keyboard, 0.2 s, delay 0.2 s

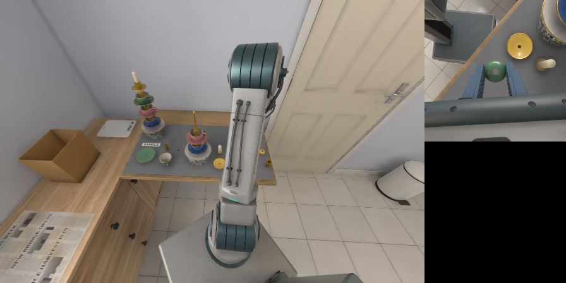R 135 555 480, -37 87 -33, -67 0 74, 30. Base. Head -31 48. Camera 1553, 0 74 67, 100 0 0

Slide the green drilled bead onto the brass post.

> a32 r36 w9 x8
